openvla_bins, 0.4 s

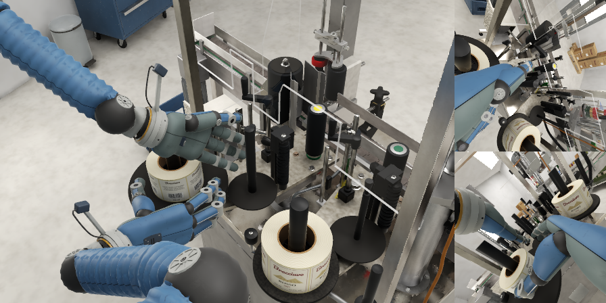R -124 85 1102, 7 -48 88, 100 3 -7, 154, tips 26 -19 194, 37 171 196, 7 174 196, -22 174 191. L 53 4 1024, 92 38 -10, -11 1 -99, 43, tips 92 -165 119, 47 -224 161, 8 -245 163, -30 -231 155. Camera 902, -7 -71 -70

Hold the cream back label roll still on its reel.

119 105 163 138 123 115 255 128 126 128 128 128 129 128 128 130 128 126 130 138 118 134 125 142 122 73 128 128 128 128 128 128 128 128 128 128 128 128
